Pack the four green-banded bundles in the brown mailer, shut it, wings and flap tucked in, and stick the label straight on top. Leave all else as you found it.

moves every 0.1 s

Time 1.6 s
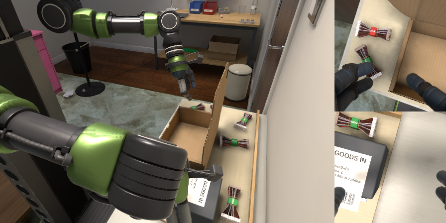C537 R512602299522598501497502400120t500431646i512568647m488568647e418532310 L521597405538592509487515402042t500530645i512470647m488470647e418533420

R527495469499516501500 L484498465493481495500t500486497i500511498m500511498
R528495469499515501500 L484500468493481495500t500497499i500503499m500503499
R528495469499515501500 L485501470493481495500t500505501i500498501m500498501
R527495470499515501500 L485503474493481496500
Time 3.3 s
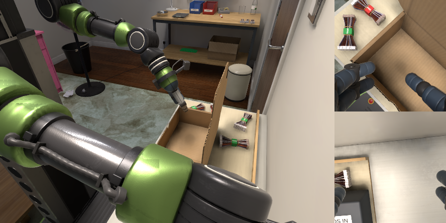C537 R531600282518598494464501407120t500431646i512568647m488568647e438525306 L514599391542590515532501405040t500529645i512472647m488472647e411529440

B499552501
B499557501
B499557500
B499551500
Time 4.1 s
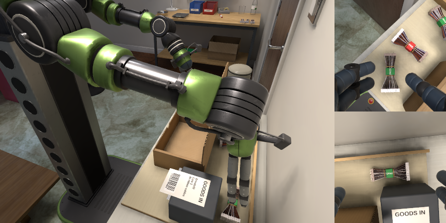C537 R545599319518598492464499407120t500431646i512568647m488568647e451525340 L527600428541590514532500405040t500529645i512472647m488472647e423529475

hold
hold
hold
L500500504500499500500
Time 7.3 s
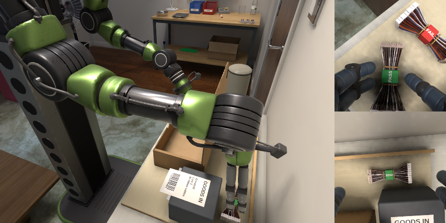C537 R545607319518598493466500406120t500431646i512568647m488568647e449544340 L529628427541590517538500407036t500527645i512474647m488474647e428549473

R499527502 L500508501t500495500i500505500m500505500
R499525502500498500500 Lt500495500i500505500m500505500
R499521502500498500500 Lt500495500i500505500m500505500
R499516502 L499500500t500495500i500505500m500505500
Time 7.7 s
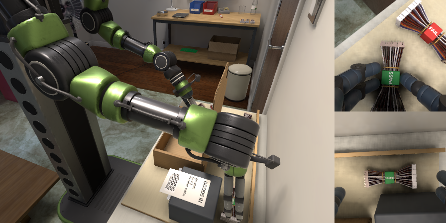C537 R544615320518598494469500405120t500431646i512568647m488568647e451543340 L529630427541590517538500407024t500521645i512480647m488480647e428549472

R499513502 Lt500495500i500505500m500505500
R499508501500499499500 L499501500t500495500i500505500m500505500
Lt500501500i500502500m500501500
Lt500493497i500506498m500506498
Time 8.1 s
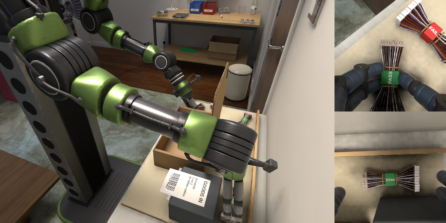C537 R545618320519598494470500405120t500431646i512568647m488568647e452542339 L529630427541590517538500407019t500519646i512483647m488483647e428549472

Lt500485493i500512495m500512495
Lt500479490i500516493m500516493
hold
R499499501 Lm500516494
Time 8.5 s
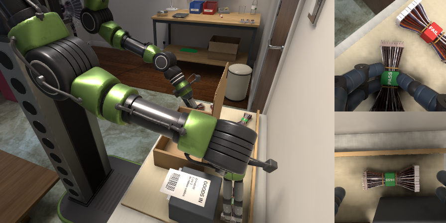C537 R545618320519598494470500405120t500431646i512568647m488568647e452542339 L529630427541590517538500407015t500516644i512484646m488484646e428549472

R499503501 L499494500t500481492
R499510501 L498485499499501501500
R500517500 L499472496499504501500
R500521500500501500500 L500460491499510501500t500483493m500519492
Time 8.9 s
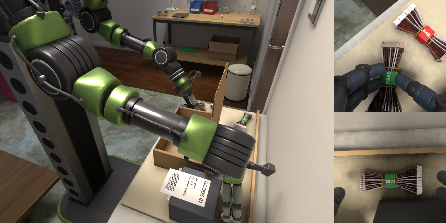C537 R545622320518598494470500405120t500431646i512568647m488568647e453542339 L529624426541590515535500406013t500515644i512486645m488482647e427549473

R500522500 L500455482499515500500
R499521500 L499456471499519500500
R498517501t500504500i500495500m500495500 L496463460500521501500
R499510500 L492471451500521501500
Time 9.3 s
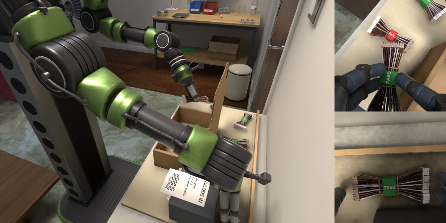C537 R545629320518598494469500405115t500433646i512565647m488565647e456540338 L528609415543590505513500401013t500515644i512486645m488482647e427549474

R500505500t500504500i500495500m500495500 L488481446501521501500
Rt500504500i500495500m500495500 L485491443500521500500
Rt500504500i500495500m500495500 L484504446500522500500
Rt500504500i500495500m500495500 L484518452500522500500t500484493i500512496m500520491
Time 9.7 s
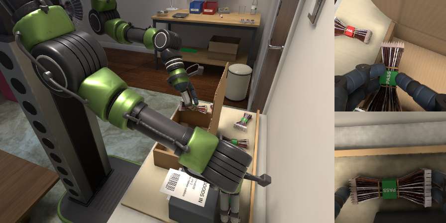C537 R545630320518598494469500405104t500438646i512559647m488559647e457539337 L524607396543590495488501401013t500515644i512486645m488482647e436550473

R498500501t500504500i500495500m500495500 L487530461499520500500
Rt500504500i500495500m500495500 L490540471499518500500
Rt500499500i500499500m500495500 L494542480499514500500
Rt500503500i500497500m500497500 L497537488499509500500
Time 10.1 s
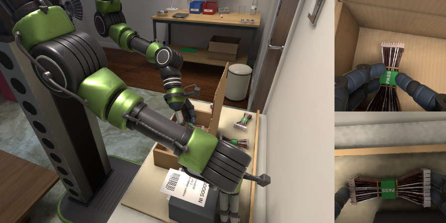C537 R545631320518598494469500405099t500440646i512556646m488556646e457539337 L521619386541590487469501405013t500515644i512486646m488482647e442552469

Rt500513501i500490501m500491501 L498528494499505500500
Rt500524501i500483501m500485501 L500521498
Rt500525501i500481501m500482501 L500515500t500492497i500506498m500511496
Rt500526500i500479500m500480500 L500510500t500501500i500501500m500501500
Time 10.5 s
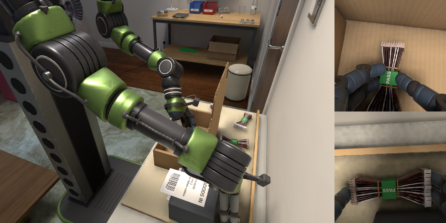C537 R545631320518598494469500405096t500443646i512556646m488555647e457539337 L521628384541590484465500406014t500515644i512486645m488482647e445552467

Rt500525500 Lt500501500i500498500m500498500
Rm500479500 Lt500502500i500496501m500497500
Lt500502500i500495501m500496500
L500501501500500500500t500507500i500489501m500493499
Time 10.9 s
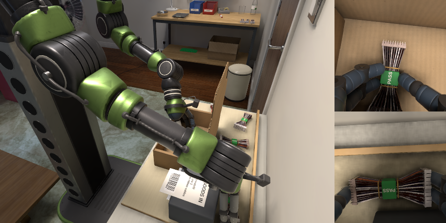C537 R544631320518598494469500405095t500443646i512556646m488555646e457539337 L521629384541590485465500406020t500519644i512485645m488480647e445552466

Lt500509500i500488501
Lt500506501i500492501
Li500497501m500499500
hold
R498499501 L498499501
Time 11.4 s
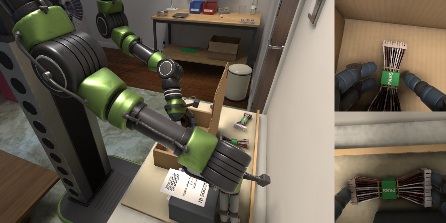C537 R545631320518598494469500405095t500443646i512556646m488555646e457539337 L521629384541590484465500406035t500526645i512474647m488474647e445552466

hold
hold
hold
R499488498 L498488501
R498477494501500499500 L497476503
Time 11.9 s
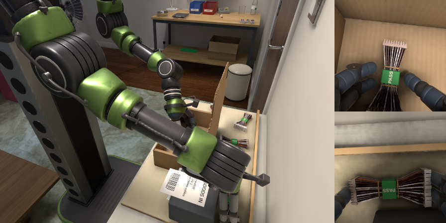C537 R544630320518598494469500405095t500443646i512556646m488555646e456540338 L521628384541590484465500406035t500526645i512474647m488474647e444552467

R494464483502500496500 L496460505499499500500
R489457472504501493500 L495450509499498501500
R483455461505501491500 L498442512498496501500
R478457455506501489500 L502440517498494502500t500504500i500496500m500496500
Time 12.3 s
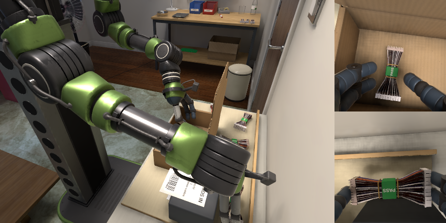C537 R542618313523597497468505405095t500443646i512556646m488555646e448543337 L520615386541590484466499406035t500526645i512474647m488474647e440551471

R470462455505500488500 L508441523497491502500t500505500i500495500m500495500
R461467461503499488500 L513444528496489503500t500505500
R452475480499497490500 L520450534494487504500
R445482501495496493500 L525456539493485505500
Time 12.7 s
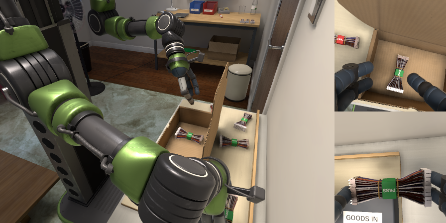C537 R530604298538592502471515405095t500443646i512556646m488555646e437547335 L524592396539591484478492403045t500531645i512470647m488470647e435551471

R444490524493494497500 L531464544492484506500
R449494539491493500500 L535470546491483506500
R457497551491492503500 L540477547490484507500
R464497557491491504500 L543484545490485508500
